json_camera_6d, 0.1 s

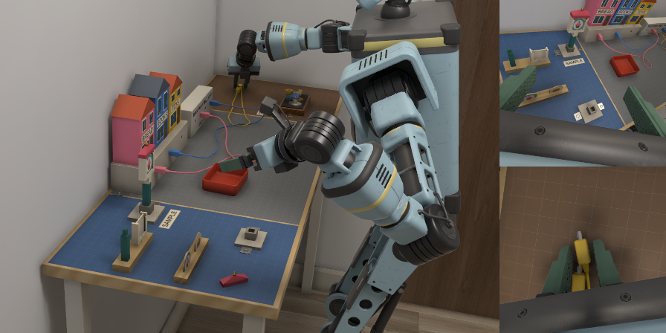R -34 -300 2537, -13 58 80, 99 0 16, 27. L -2 -22 1359, -59 13 79, 72 -36 59, 110. Base. Camera 836, 7 -90 -43
{"right": {"position": [-0.034, -0.300, 2.537], "rotation": [-0.092, -0.813, 0.575, 0.987, 0.003, 0.162], "gripper": 0.027}, "left": {"position": [-0.002, -0.022, 1.359], "rotation": [-0.363, -0.924, -0.120, 0.719, -0.360, 0.595], "gripper": 0.110}, "base": [0.000, 0.000, 0.000]}

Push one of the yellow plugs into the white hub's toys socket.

{"right": {"position": [-0.034, -0.300, 2.537], "rotation": [-0.092, -0.813, 0.575, 0.987, 0.003, 0.162], "gripper": 0.000}, "left": {"position": [-0.002, -0.022, 1.359], "rotation": [-0.363, -0.924, -0.119, 0.719, -0.360, 0.595], "gripper": 0.110}, "base": [0.000, 0.000, 0.000]}
